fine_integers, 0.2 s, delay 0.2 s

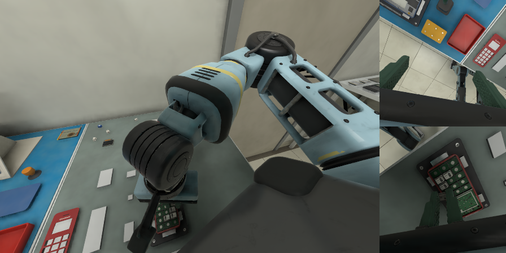R 320 -72 57, 0 0 -100, 59 81 0, 13. L 417 365 214, 0 0 -100, 0 -100 0, 110. Base. Head -35 43. Camera 213 -47 407, 60 -42 -68, -57 -82 0
32009,-7177,5691,9799,29844,27,1264,41679,36460,21375,31413,11,17,11000,0,0,0,-6088,7511

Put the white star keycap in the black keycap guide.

30454,-3931,5498,5966,30923,8,962,41685,36450,21315,31413,6,8,11000,-14,22,1,-6088,7512
